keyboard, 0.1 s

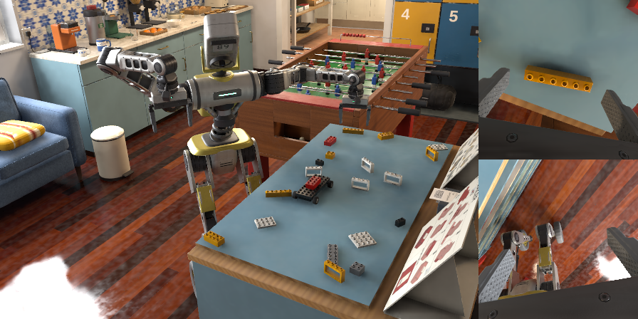R -258 601 1476, 0 100 0, -95 0 -30, 110. L 484 849 2019, 0 100 -1, -94 0 35, 110. Base. Camera 1743, -2 45 89, 100 5 0

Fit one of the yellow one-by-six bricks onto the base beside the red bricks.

B 0 0 0.7
